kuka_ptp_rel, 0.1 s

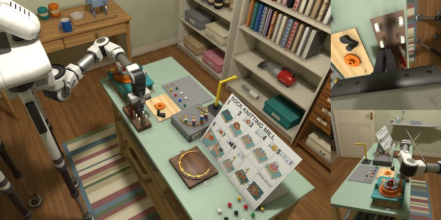R joints -34 98 83 123 79 91 0, 592 -192 75, 0 0 -100, -100 0 0, 6. Torso joints 547. Base. Camera 179 -1167 1083, 36 62 -69, 86 -50 0

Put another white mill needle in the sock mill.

PTP_REL {A1 0.01, A2 0.19, A3 -0.32, A4 -0.10, A5 -0.36, A6 0.17, A7 0.02}
GRIP(0.4)
